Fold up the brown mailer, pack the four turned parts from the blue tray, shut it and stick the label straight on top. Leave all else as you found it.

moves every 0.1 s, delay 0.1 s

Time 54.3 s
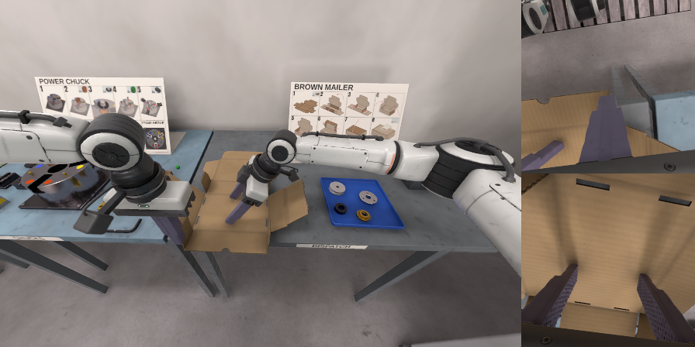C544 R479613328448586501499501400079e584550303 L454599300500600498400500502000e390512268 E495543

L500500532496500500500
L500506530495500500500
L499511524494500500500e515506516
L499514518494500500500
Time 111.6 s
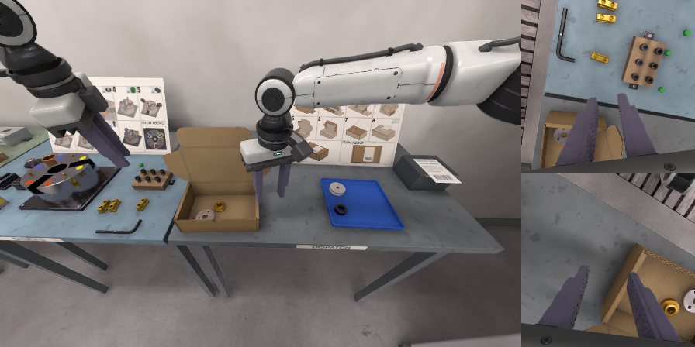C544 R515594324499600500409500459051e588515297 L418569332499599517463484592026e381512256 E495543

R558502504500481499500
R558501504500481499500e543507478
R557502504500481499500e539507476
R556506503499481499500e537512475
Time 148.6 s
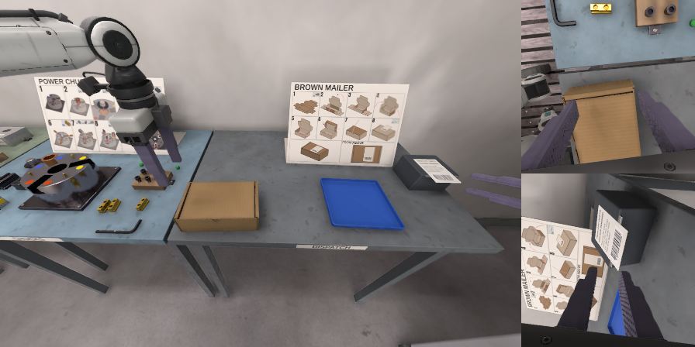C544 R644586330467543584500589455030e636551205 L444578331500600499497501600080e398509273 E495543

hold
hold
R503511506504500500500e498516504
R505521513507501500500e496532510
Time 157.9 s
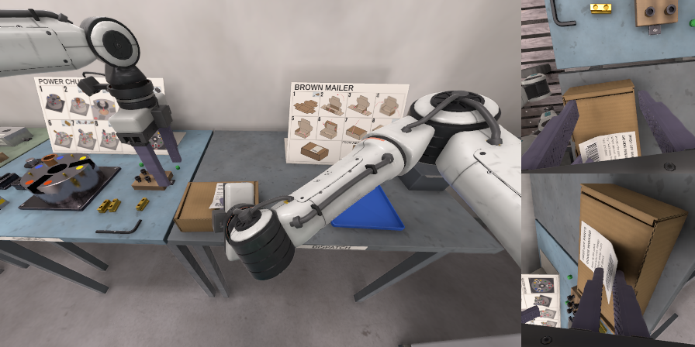C544 R478595318464564568502573432013e567533306 L444578331500600499497501600080e398509273 E495543

R500499493
R500499492
R503497492499500500500
R513491488494500500500
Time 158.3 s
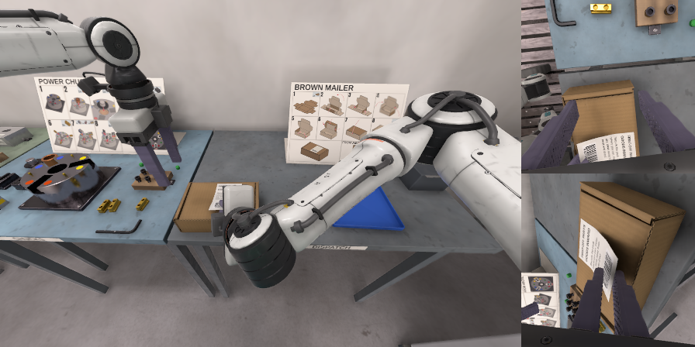C544 R478594315464564568502573432013e566533306 L444578331500600499497501600080e398509273 E495543

R526484487489500500500 L503501500501500500486
R534484498487500500500 L517506498e507497504
R537487510487500499527 L531512495500500500500e515497510
R539488515487500499500 L537514495e518500513
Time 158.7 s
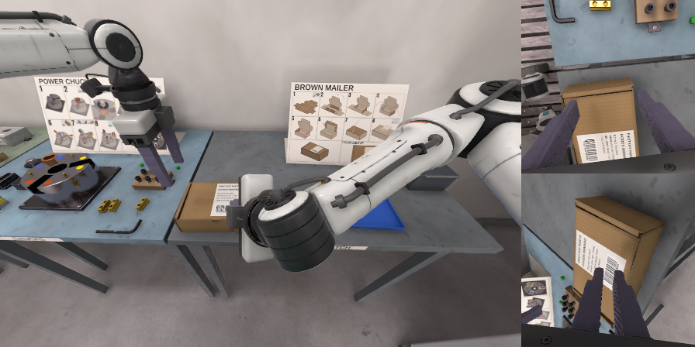C544 R490588313464574557502561421013e587527301 L449580331500600500497500600066e401509275 E495543

R539488516487500500500 L537515495e519502513
R538488516487500500500 L536515494e520502513
R538488516486500499500 L536516494e521503513
R538488516487500499500 L534520496e521506513
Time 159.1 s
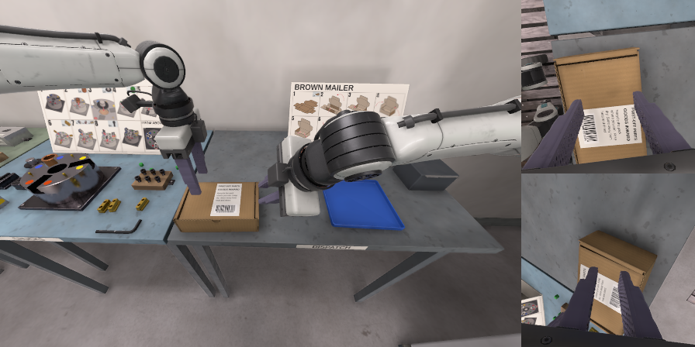C544 R508583320464584540503544410040e609526290 L465587328500600500497500600066e410509281 E495543

R537489515487500499500 L530523497e521508513
R530491512487500499500 L521521499
R521493507488500499500 L512518500
R510497503493500499500 L506516501
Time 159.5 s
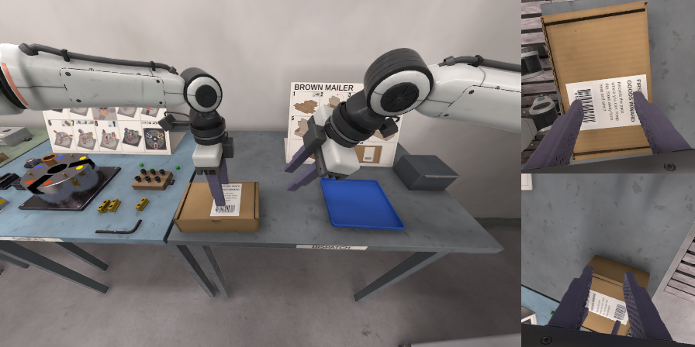C544 R522578326465591522503525403040e615526284 L477596327500600500497500600066e417513286 E495543

R503500501498500500500 L502514500
L500508500
L500505500499500500460
L500499500498500500460
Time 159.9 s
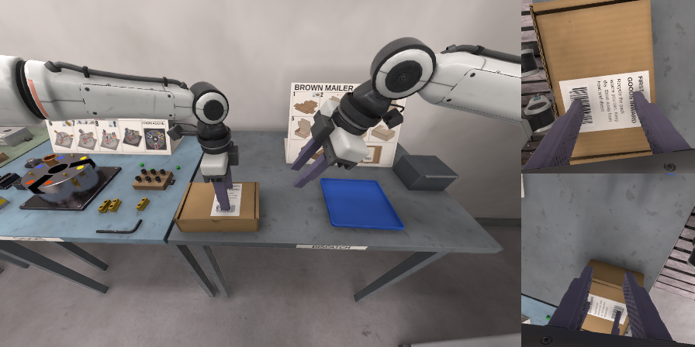C544 R524577327465592519503521402040e616527284 L478600328500600501497499600066e418515287 E495543

L500493500499500499460
L500492500
L499496499500500500465
hold
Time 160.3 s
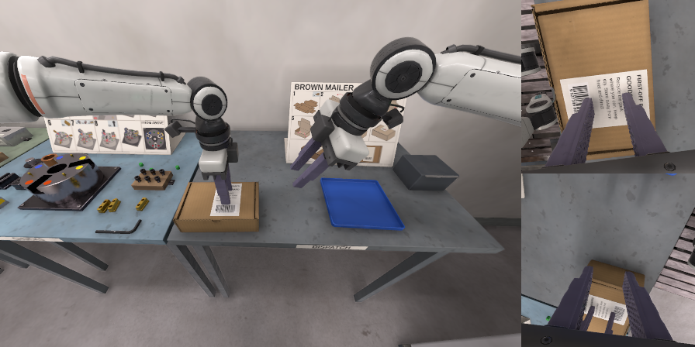C544 R524578326465592519503521402040e616527284 L478597327501600500497500600017e417514286 E495543

R500500500 L500501500
L500507500
L500512500e502503502
L500509500
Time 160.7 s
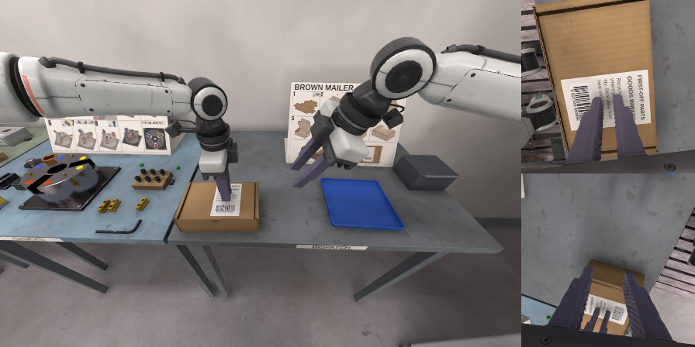C544 R524577326465592519503521402040e616527284 L478599327500600500497500600014e417514286 E495543

L500506500
hold
hold
hold
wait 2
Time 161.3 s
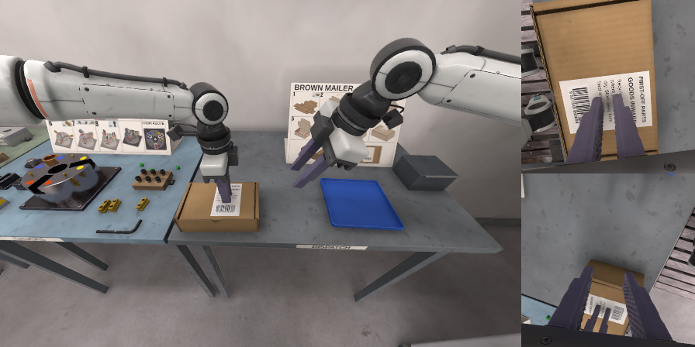C544 R524578326465592519503521402040e616527284 L478600328500600501497499600014e417514286 E495543

R500500502
hold
hold
hold
L498487500499500500540
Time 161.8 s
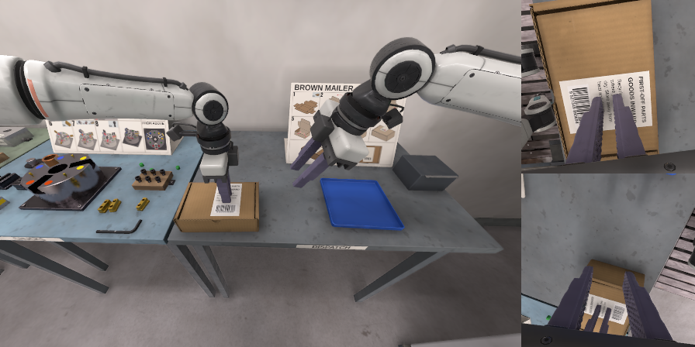C544 R524577327465592519503521402040e616527284 L478600328500600501497499600014e418514286 E495543

L494469500499500500540
L482464499500500499540e485483487
L470472496500500500540
L462480496499500500531
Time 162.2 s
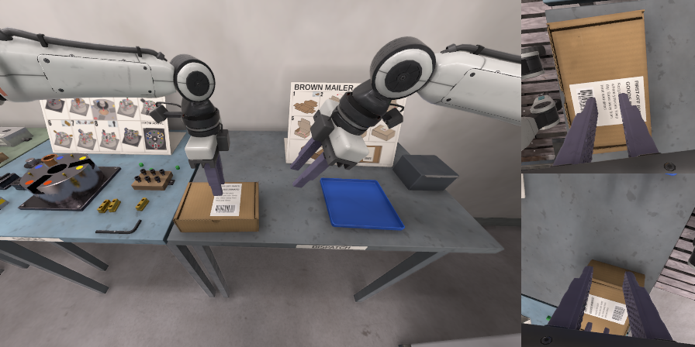C544 R524577327465592519503521402040e615527284 L470586327500600500497500600050e411508281 E495543

L458485496
R500501500 L457487496e471497480
L458488496e474497479
L458488497e475500479
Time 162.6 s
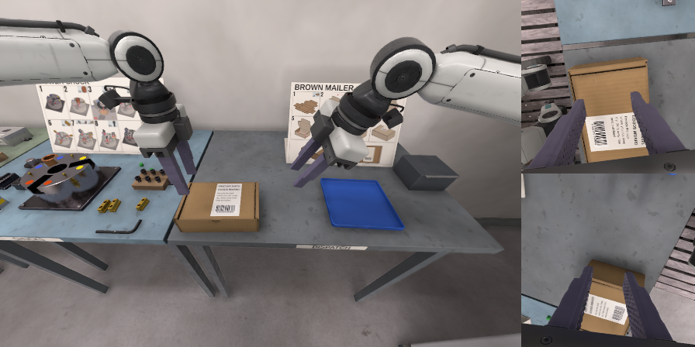C544 R524578327465592519503521402040e616527284 L451580325501600500497500600060e398508272 E495543

L459489496e477502480
L466490497e482501483
L476493498
L488496499500500501500
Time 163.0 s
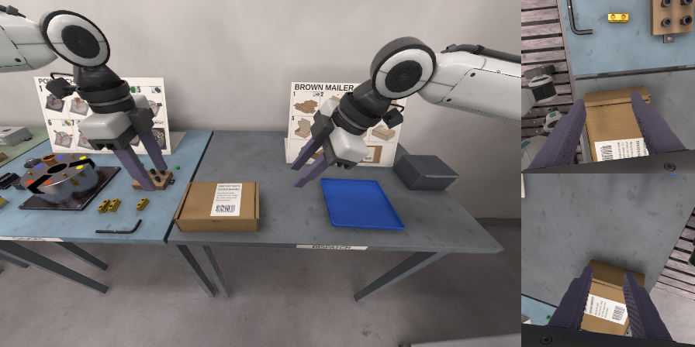C544 R524577327465592519503521402040e616527284 L436576323501600500497500600060e390508264 E495543

hold
hold
hold
hold
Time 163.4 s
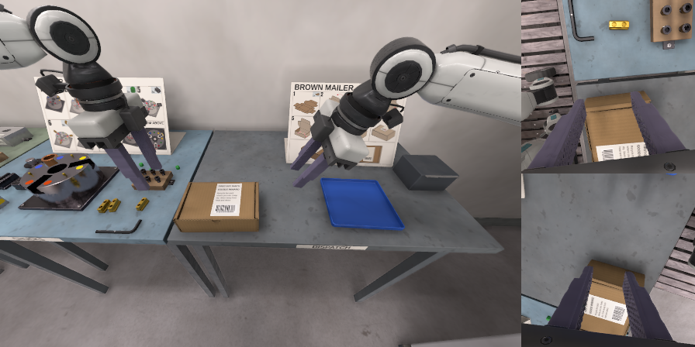C544 R524578327465592519503521402040e616527284 L436575323500600500497500600060e389508264 E495543

hold
hold
hold
hold
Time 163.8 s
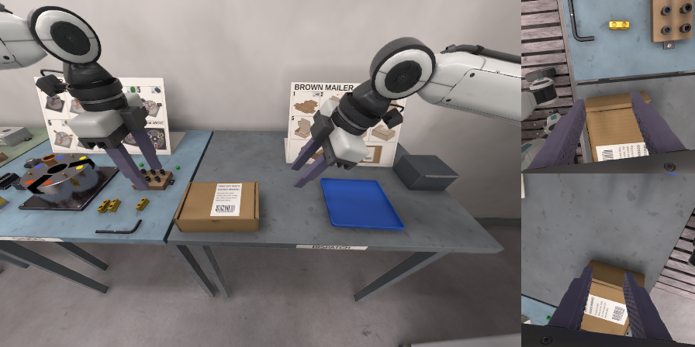C544 R524578327465592519503521402040e616527284 L436576323500600500497500600060e389508264 E495543

hold
hold
